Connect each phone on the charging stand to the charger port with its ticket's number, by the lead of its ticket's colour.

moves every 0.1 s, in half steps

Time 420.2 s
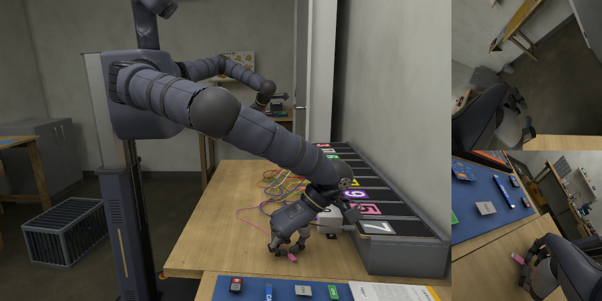C517 R532610397495598518403500477001t518534607i519558609m506544566r490540559l478541554e496521379 L534573589481598495526500403006t518468606i518438608m506456574r490460566l478461560e496497618

Ri499503499m500500506r500501504l501499504
Rt500501499m500500505r500501504l500499504
R500502500t500501500m500500502l500500503
Rt500505500i501495500m500500502r500500503l500500502
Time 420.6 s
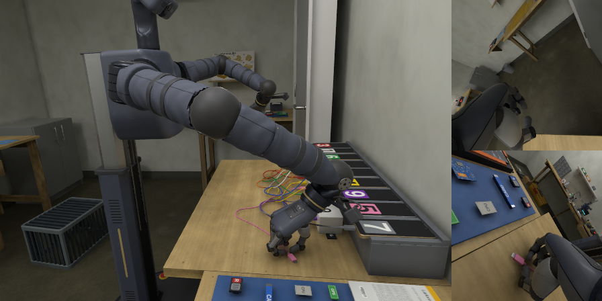C517 R532610397495598518403500477004t517533606i518561608m507543573r490541564l478539558e496521379 L534573589481598495526500403006t518468606i518438608m506456574r490460566l478461560e496497618

hold
Ri501495500
Ri500495500
Rt500501500i500495500
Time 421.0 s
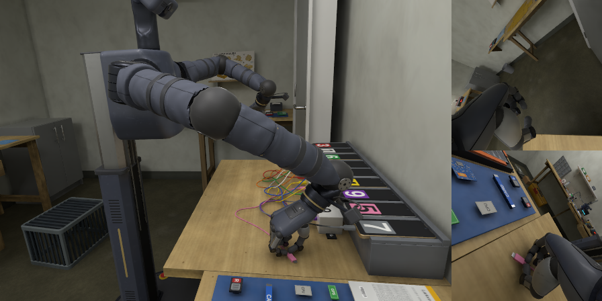C517 R532610397495598518403500477000t517538607i519554608m507543574r491540566l479539559e496521379 L534573589481598495526500403006t518468606i518438608m506456574r490460566l478461560e496497618

Rt500502500
Rt501503498i501496498
Rt501504497i501495497m500500499r500500499l500500499
Rm500500498
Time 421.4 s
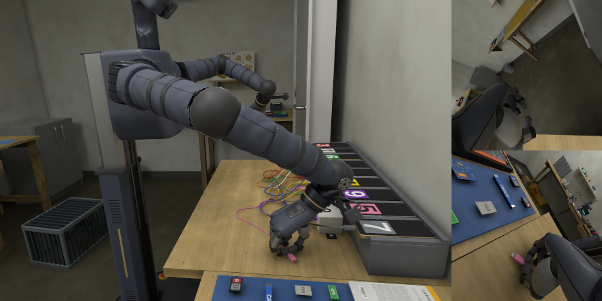C517 R532610397495598518403500477000t518538606i519552608m507543573r491540565l478539559e496521379 L534573589481598495526500403006t518468606i518438608m506456574r490460566l478461560e496497618

Rt500505497i501495497r499500498l500500498
Ri501495497m500500498
Rt500506497i501494497r500500498
hold
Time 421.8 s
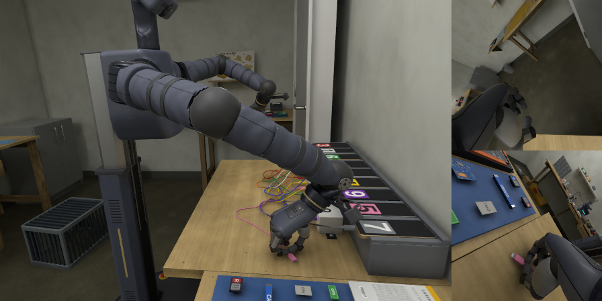C517 R532610397495598518403500477000t517538606i519552608m507543571r490540563l478539557e496521379 L534573589481598495526500403006t518468606i518438608m506456574r490460566l478461560e496497618

Rt501507497i502493496m500500499r500501499l501500499
Rt501508496i502492495
hold
Rt501510495i498492495m500500499r500500499l500501499
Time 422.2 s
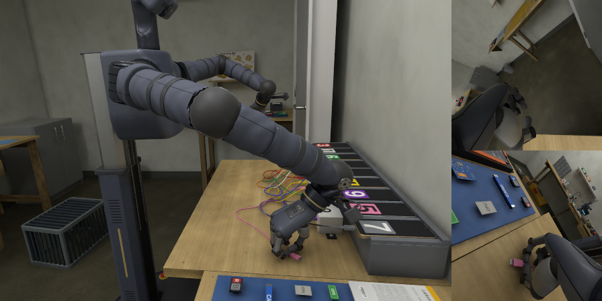C517 R532610397495598518403500477000t517538607i524551608m507543570r490541562l479539556e496521379 L534573589481598495526500403006t518468606i518438608m506456574r490460566l478461560e496497618

hold
Rt502511494i497492495
Rt503512493m500500499
Ri498490493r500500499l500500499
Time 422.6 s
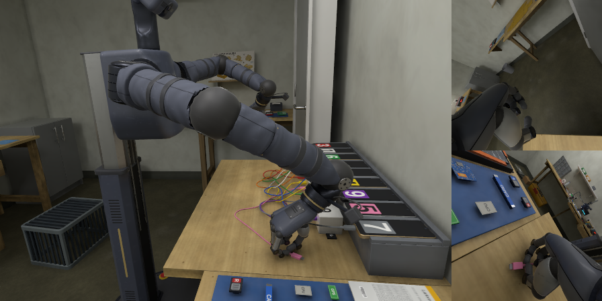C517 R532610397495598518403500477000t514540606i521551608m507543569r490541562l479540556e496521379 L534573589481598495526500403006t518468606i518438608m506456574r490460566l478461560e496497618

Rt505509495i500491494
R500490500t505506497i501493496
R500474500t505504498i500495497
R500452500500498500500r500500501l501500501
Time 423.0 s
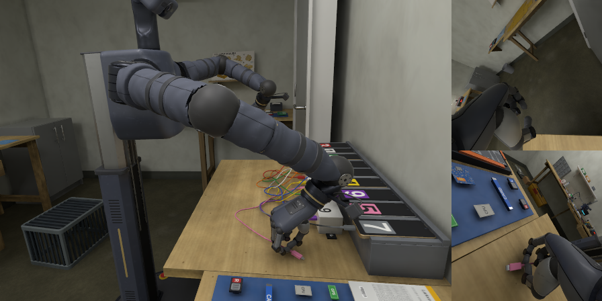C517 R532606397495598518403500477000t514540606i521551608m507543569r490541561l478540555e495520378 L534573589481598495526500403006t518468606i518438608m506456574r490460566l478461560e496497618

R499432502500496500500t503505498
R503434507500486500500t505505498
R510450511500472500500
R514466515500458500500t505506497i501494496r500500499l500500499
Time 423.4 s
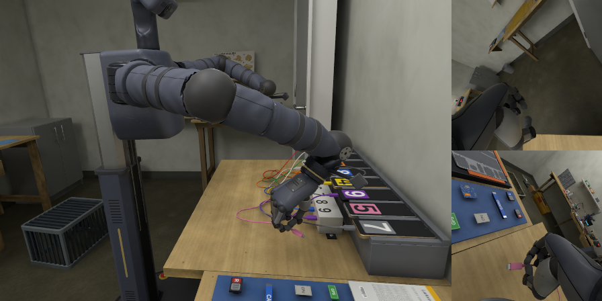C517 R534594398493598518408500462000t513540606i519551608m507543568r490541562l479540556e494513376 L534573589481598495526500403006t518468606i518438608m506456574r490460566l478461560e496497618

R516474519500450500500t505507497
R519480523500446500500i502493495m500501499r500501499e524478522
R522482522500444500500t506508496r500501499l500500499
R526486523500444500500t506509496i502492495m500500499
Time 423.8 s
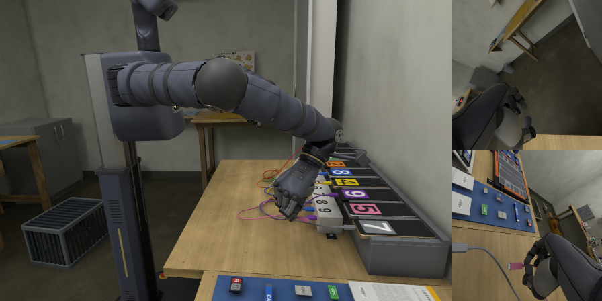C517 R538589403487598513431500428000t513540606i519551608m507544568r490542560l478540554e499509380 L534573589481598495526500403006t518468606i518438608m506456574r490460566l478461560e495498618

R532490524500446500500i502491494m500500499r500500499
R540498526500446500500t506510495m500500498r500500498l500501499
R545502529500446500500i502491493
R546504528500450500500t505507496i501493495
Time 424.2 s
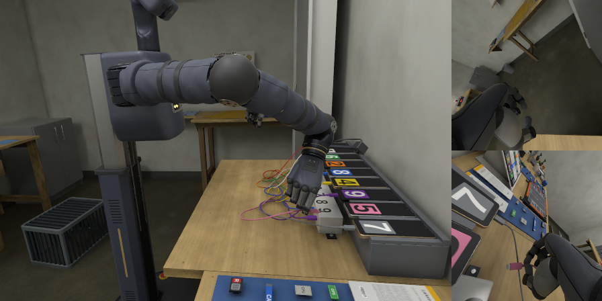C517 R547589408482598507465500406000t513540606i520550608m507544566r490542558l478541553e505507387 L534573589481598495526500403006t518468606i518438608m506456574r490460566l478461560e495498618

R542504523498456499500t505505498i501496497m500500501r500500501l501499501
R540506515499470497500m500500502r500500502
R536508505501484498500i497496497m500500503
R526508499500494500500l500500501
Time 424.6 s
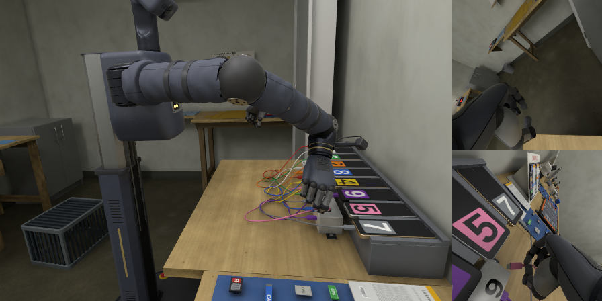C517 R555590411481598503484500401000t513540606i519551608m507544568r490541560l479540555e509508393 L534573589481598495526500403006t518468606i518438608m506456574r490460566l478461560e495498618

R513502498500498500500r500500501
R503500499
Rt505506497i501494496
Rt505507497
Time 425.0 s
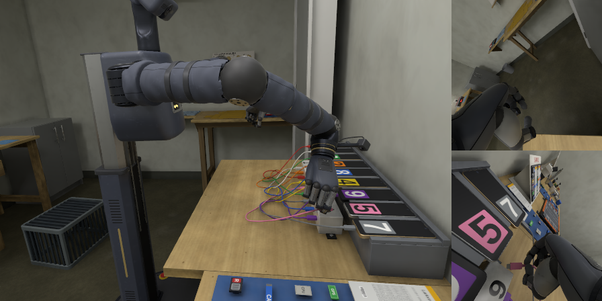C517 R556591411481598503485500401000t513540606i519551608m507544569r490541561l479540555e510508394 L534573589481598495526500403006t518468606i518438608m506456574r490460566l478461560e495498618

R488496500i502493495m499500499r499500499
R471492501500504500500t506508496l500500499
R461490500500514500500t506509496i502492495m500500499
R459492494500528500500t505506497i501494496r500500499
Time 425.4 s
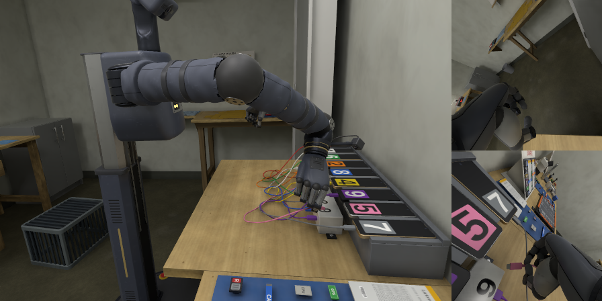C517 R550589411482598504478500403000t513540606i519551608m506544568r490541560l478540554e507507391 L534573589481598495526500403006t518468606i518438608m506456574r490460566l478461560e495498618

R462498489500540500500t505505498i501495497r500500501l501500500
R463502485500548500500m500500501l501500501e487502483
R462502482500552500500i501495496
R460502481500554500500t505506497i501494496
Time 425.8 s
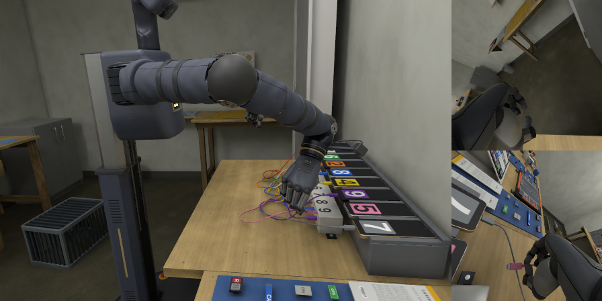C517 R542589408485598510444500417000t513540606i519551608m507544568r490541561l479540555e504507386 L534573589481598495526500403006t518468606i518438608m506456574r490460566l478461560e496497618

R459508483500554500500t505507497
R461512484502552501500i502493495m500500499r500500499l500500499
R464520486502552501500t506508496
R464528486499550502500t506509495i502492494
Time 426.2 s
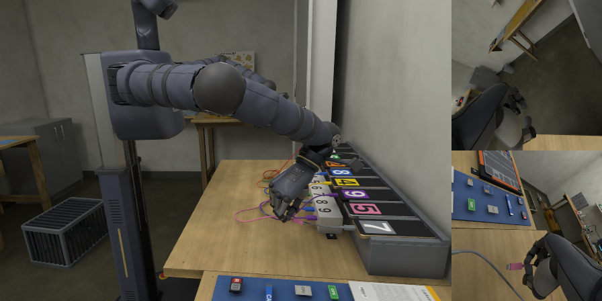C517 R533593404490598516416500446000t513540606i519551608m507544567r490541560l478540555e498511379 L534573589481598495526500403006t518468606i518438608m506456574r490460566l478461560e496497618

R465532488500548500500m500500499r500501499l500500499
R467534489500548500500t505507497i501494496
R469540489500544500500t505505498i501496497m500500501l501500500
R476548490500536500500i501495497r500499501l501500501
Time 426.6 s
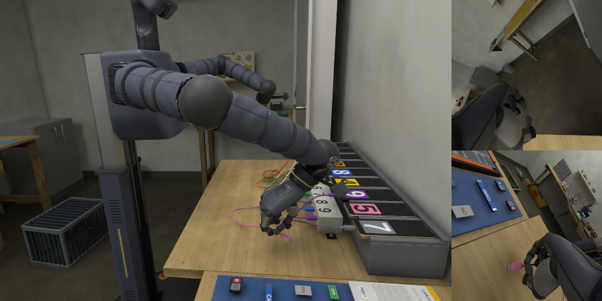C517 R527601402496598518403500477000t513540606i519551608m507544567r490542559l479540554e492515374 L534573589481598495526500403006t518468606i518438608m506456574r490460566l478461560e496497618

R484548495502522501500i501495496
R494544499t505506497i501494496
R500530500500502500500t505505498i501496497m500500501r500500501l500500501
R500512500t505499499i500504498m500500502r500500502l500500502
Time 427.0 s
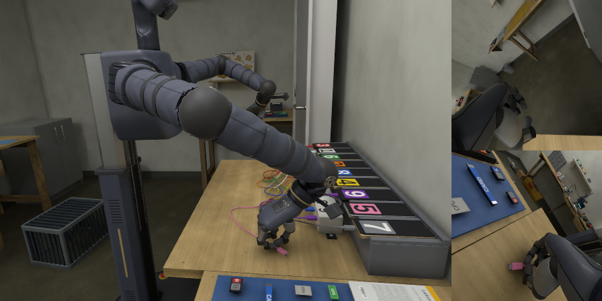C517 R525609402496598518401499484000t513540606i519551608m507544568r490541561l479540555e491520375 L534573589481598495526500403006t518468606i518438608m506456574r490460566l478461560e496497618

Rt505492501i499511499m500499504r500501503l500499504
Rt504490501i498512500m499499504r500501503l500499504
Rt502492501i499509501r500500502
Rm500500502
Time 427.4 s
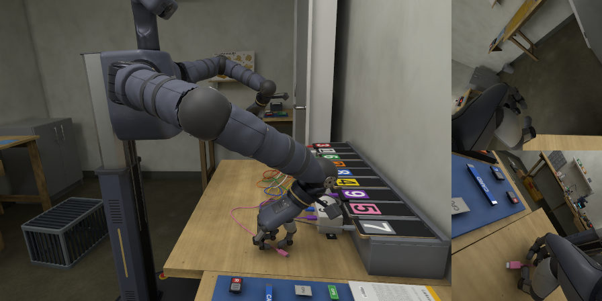C517 R525609402497598518401500484007t517531607i518563608m506543573r490542564l478539559e491520375 L534573589481598495526500403006t518468606i518438608m506456574r490460566l478461560e496497618

Rt500499500i500501500m500501502r500499501
hold
R500490500500498500500r500499501
R499474502
R496466502501488498500
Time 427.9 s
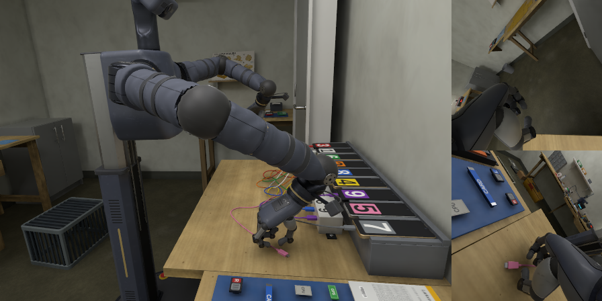C517 R525607402497598518401500483009t517530607i518564608m506543574r490540566l478539560e491519374 L534573589481598495526500403006t518468606i518438608m506456574r490460566l478461560e496497618

R494470506500476500500e501476498
R492476509500466500500
R492482509500462500500
R492486509500460500500
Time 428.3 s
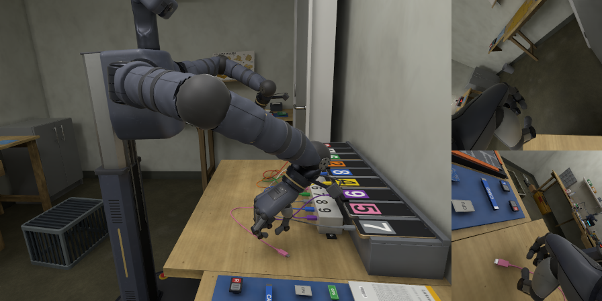C517 R524601403493598517408500461009t517530607i518564608m506544574r490540566l478539560e491515374 L534573589481598495526500403006t518468606i518438608m506456574r490460566l478461560e496497618

R491486511500460500500
R490488508499466502500
R494490506499474502500
R498494503500484500500
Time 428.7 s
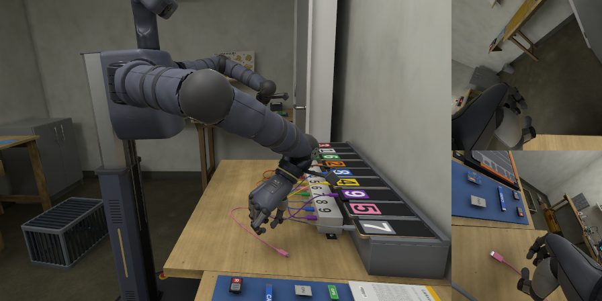C517 R522599405488598515421500439009t517530607i518564608m506544574r490540566l478539560e493513375 L534573589481598495526500403006t518468606i518438608m506456574r490460566l478461560e496497618

hold
R498500499
hold
Rt500501500i500499500
R506506494t500502499i500498499
